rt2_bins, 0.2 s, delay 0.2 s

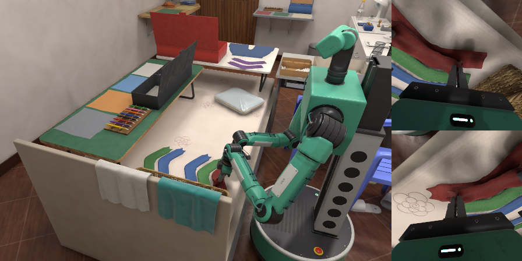R 474 -19 50, 25 -8 -96, 37 93 2, 3. L 491 128 51, 25 8 -97, -31 95 0, 3. Base. Camera 266 1227 1150, 26 -78 -57, -95 -32 0

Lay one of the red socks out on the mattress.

0 127 124 122 128 128 128 247 127 124 122 128 128 128 247 128 128 128
